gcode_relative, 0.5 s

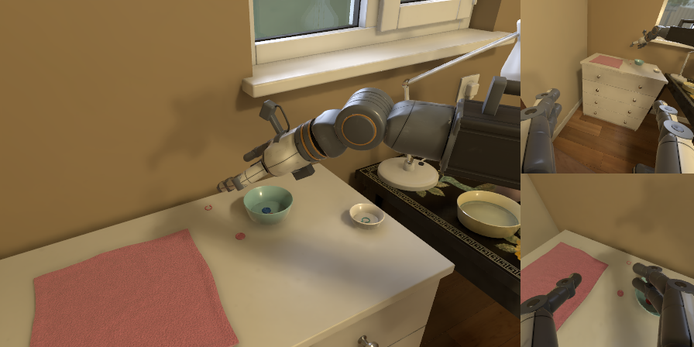R 532 -842 191, 46 -69 -56, -83 -55 0, 72, tips 0 -45 145, 12 44 147, -12 44 147. L 593 27 208, 20 -94 -27, -97 -23 9, 126, tips 0 75 145, 12 -74 147, -12 -74 147. Camera 727 -340 515, -36 -77 -52, -89 44 -4

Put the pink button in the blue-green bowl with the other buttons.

T1 G91 G1 X0.1 Y0.2 Z-45.7 A0.0 B0.0 C0.0 S72.3
T2 G91 G1 X0.1 Y0.1 Z-45.9
